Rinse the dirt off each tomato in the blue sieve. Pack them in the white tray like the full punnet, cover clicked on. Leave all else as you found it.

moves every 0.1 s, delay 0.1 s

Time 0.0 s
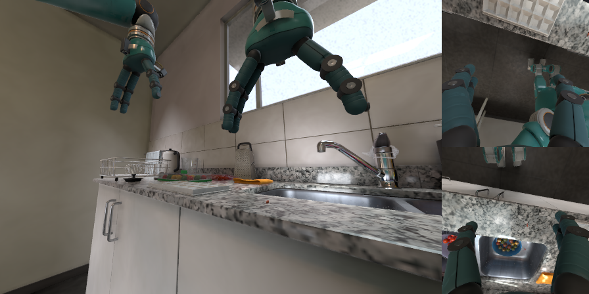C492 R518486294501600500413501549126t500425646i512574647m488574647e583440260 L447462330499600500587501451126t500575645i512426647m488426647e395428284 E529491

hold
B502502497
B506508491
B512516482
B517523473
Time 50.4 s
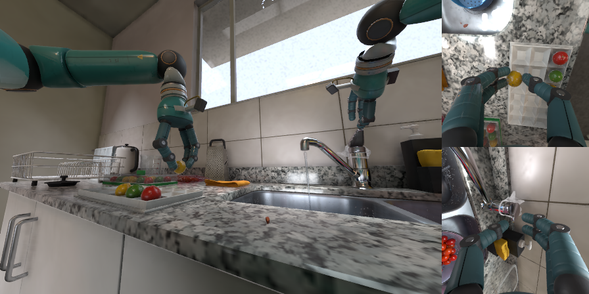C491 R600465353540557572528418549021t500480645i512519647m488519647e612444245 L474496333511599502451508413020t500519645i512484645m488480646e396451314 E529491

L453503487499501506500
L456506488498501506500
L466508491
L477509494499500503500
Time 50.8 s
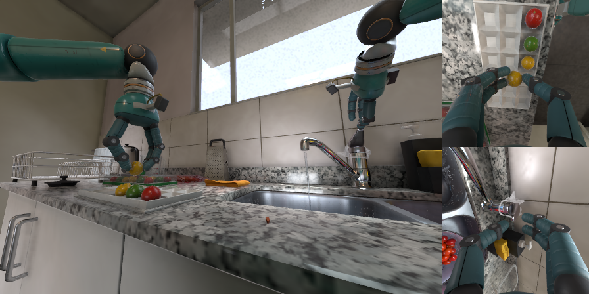C491 R600465353540557572528418549021t500480645i512519647m488519647e612444245 L453497327503600501450502413020t500519645i512484645m488480646e384455301 E529491

L489506496
L497502499
hold
hold
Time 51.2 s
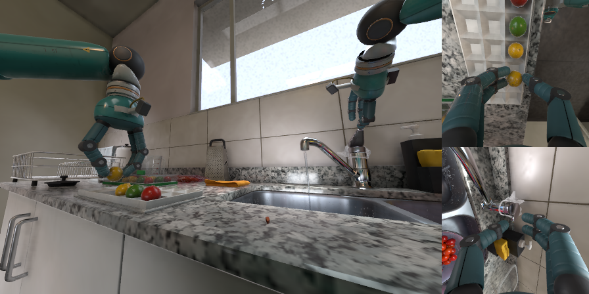C491 R600465353540557572528418549021t500480645i512519647m488519647e612444245 L447500325500600500450500413020t500519645i512484645m488480646e380457296 E529491

hold
L500506500
L500511500
L500513500
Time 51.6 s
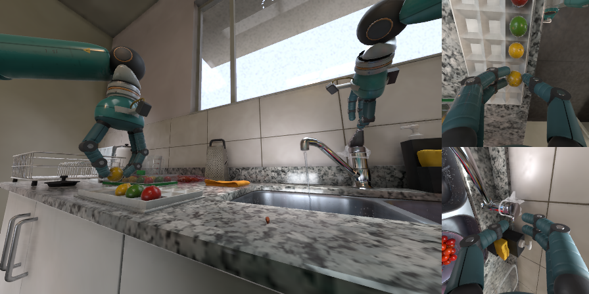C491 R600465353540557572528418549021t500480645i512519647m488519647e611444245 L447501326500600500450500413020t500519645i512484645m488480646e380457296 E529491

L501512500t500496499i500501500m500504499
L500508500t500499500m500501500
L500504500t500501500i500499500m500499500e499505501
L500502500t500502500i500498500m500498500e500505502
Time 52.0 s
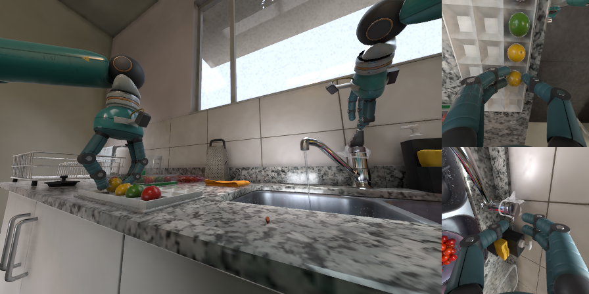C491 R600465353540557572528418549021t500480645i512519647m488519647e611444245 L447505326500600500450500413021t500520645i512484645m488480647e380458296 E529491

Lt500503500i500497500m500497500e500502501
Li500497500
Li500497500m500499500
Lt500501500i500497501
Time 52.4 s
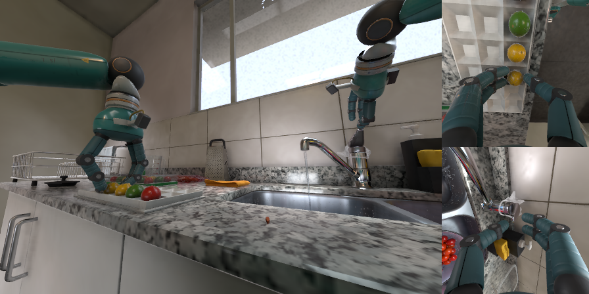C491 R600465353540557572528418549021t500480645i512519647m488519647e611444245 L447506326500600500450500413027t500523645i512481645m488477647e380458296 E529491

Lt500501500i500497501
Lt500502500i500497501
hold
L500496500
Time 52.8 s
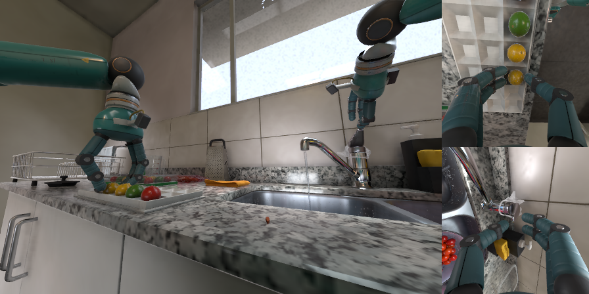C491 R600465353540557572528418549021t500480645i512519647m488519647e611444245 L447506326500600500450500413029t500524645i512478646m488477647e380458296 E529491

L500485500
L506478501501498500500
L520479501502494499500
L534486502503489497500
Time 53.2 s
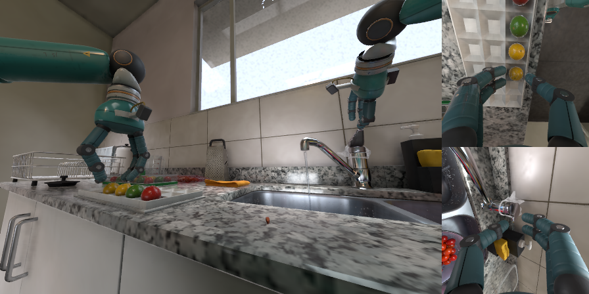C491 R600465353540557572528418549021t500480645i512519647m488519647e611444245 L449499326501600501452501412031t500525645i512477646m488477647e383456300 E529491

L543494502503485496500
L546499502503484495500
L548500502503484495500
L548500502504483495500
